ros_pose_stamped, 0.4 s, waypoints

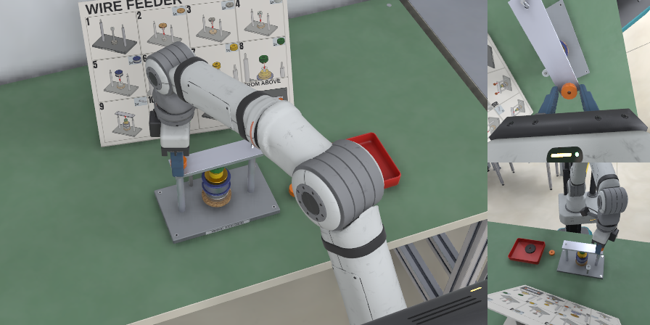R 618 40 1011, 0 0 -100, -82 57 0, 40. Camera -191 506 2099, 52 -39 -76, -59 -81 2
pose: {position: {x: 0.6180, y: 0.0395, z: 1.0106}, orientation: {x: 0.463, y: -0.887, z: -0.003, w: 0.000}}
gripper: {position: 0.0401}

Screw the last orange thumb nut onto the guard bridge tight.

pose: {position: {x: 0.5987, y: -0.0036, z: 1.0657}, orientation: {x: 0.660, y: -0.751, z: -0.002, w: 0.000}}
gripper: {position: 0.0441}
